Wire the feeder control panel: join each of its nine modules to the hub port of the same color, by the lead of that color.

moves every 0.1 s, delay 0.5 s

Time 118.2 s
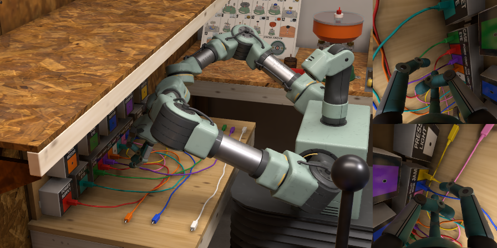C526 R471696666458584535566555448028t500528602i517510647m483509647e546634693 L464695606447585497415447495029t500472602i517490646m483490646e497633538

R509501526502539501500 L553501444498460502500e504496487
R508503526502539501500 L550503447498461501500
R507505525502539501500 L546506451498463501500
R506510521502538500500 L535511461499468501500
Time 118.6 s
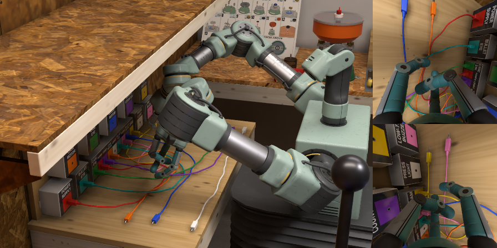C526 R478694674477583551536556425028t500528602i517510647m483509647e544631687 L482694586452584473426445460029t500472602i517490646m483490646e501628534

R505514516502535500500 L524516471499474501500
R504515510502529500500 L512516483499482500500
R503513506501521501500 L506514491499488500500
R503508502501512501500
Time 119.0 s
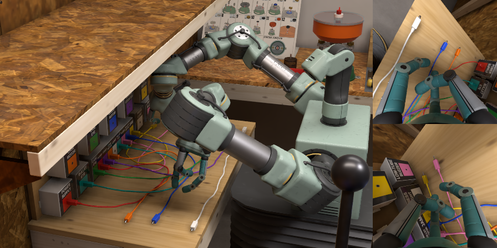C526 R481695682501582557500557418028t500528602i517510647m483509647e540633683 L499695567466582454452443434029t500472602i517490646m483490646e502627529

hold
R502500500 L501500499
hold
hold
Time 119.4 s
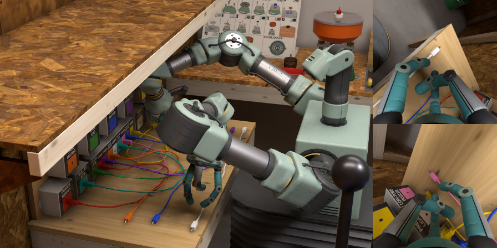C526 R483700687523581554470559425028t500528602i517510647m483509647e535638679 L506700558480581445472442424029t500472602i517490646m483490646e499633526

hold
R503503504
R504508507499501500500
R506514511
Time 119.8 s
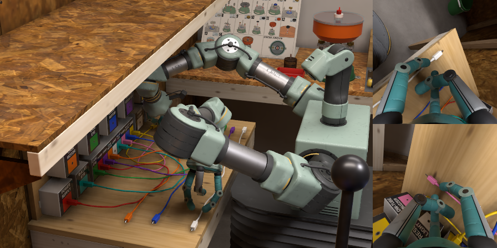C526 R484701688526581553464559428028t500528602i517510647m483509647e534639679 L507701557482581444475441423029t500472602i517490646m483490646e498634526

R506516512 L501499501
R505514510
R504510506
R503505503
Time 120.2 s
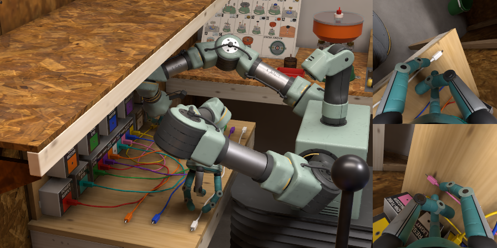C526 R484702688526581553464559428028t500528602i517510647m483509647e534640680 L507701557482581444475441423029t500472602i517490646m483490646e498634525

R502503501m500501500
Ri501502501m500503500
Ri502504502m500505501
Ri503505502m500507501
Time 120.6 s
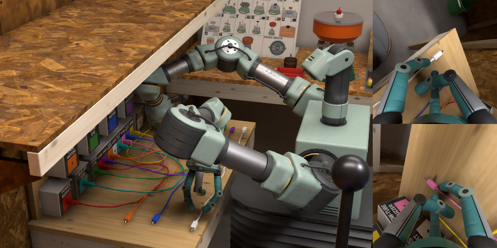C526 R485707692527581552463558428028t500528602i516509647m483509647e535642684 L507701557482581444475441423029t500472602i517490646m483490646e498635526

Ri503507503m499508502
Ri485494494m514495495
Rm515494494
Ri488494495m511494495
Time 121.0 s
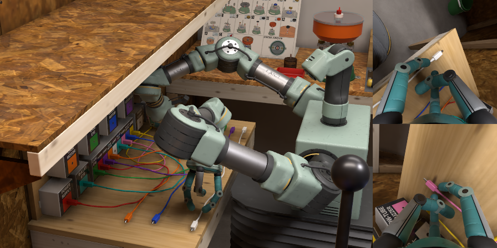C526 R485707692526581552463558428026t500528602i516508646m484508646e535643684 L507701557482581444475441423029t500472602i517490646m483490646e498635526

Ri492497496m508498496
Ri491499496m508500497
Ri490498496
Ri489498495
Ri489497495
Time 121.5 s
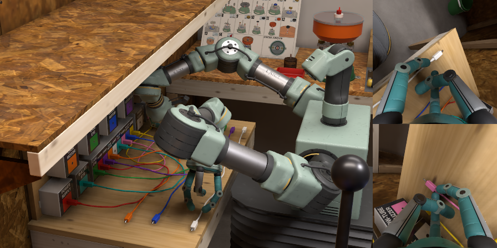C526 R486708692527581552463558428015t500528602i508504643m491505644e535643684 L506702557482581444475441423029t500472602i517490646m483490646e498635526

Rt500500498i490498495
hold
hold
R501496499500496500500
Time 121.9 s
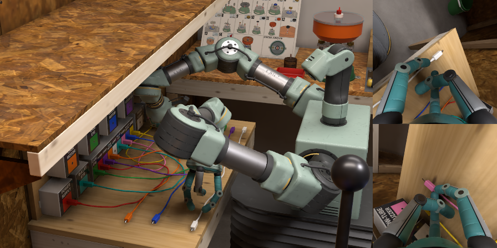C526 R486708692527581552463558428015t500528602i507503644m491504644e535643684 L507701557482581444475441423029t500472602i517490646m483490646e498635526

R500492498499491500500
R499485496499483500500
R499479495498476499500
R500475497498469499500
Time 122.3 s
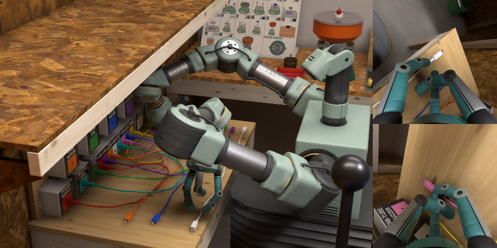C526 R486708692527581552463558428014t500528600i506503643m491505644e535643684 L507701557482581444475441423029t500472602i517490646m483490646e498635526

R502475501498466499500
R504478509498465500500
R506480515498464500500
R508483519498464500500
